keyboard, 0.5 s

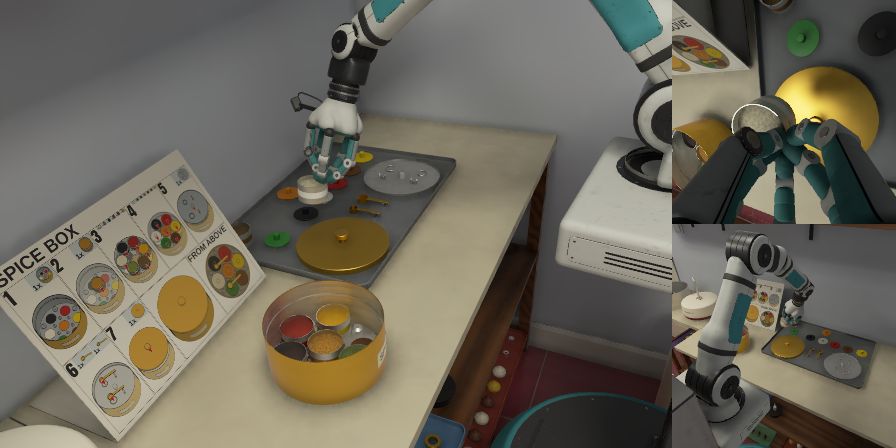R -70 537 1038, -31 91 -27, 94 33 4, 3, tips 0 -9 147, 14 -3 146, 4 5 146, -8 11 145, -10 -3 147. Base. Camera 708, -5 53 85, 100 9 0

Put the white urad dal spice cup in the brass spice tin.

> a3 r2 s121 i1 q14 l1 x3
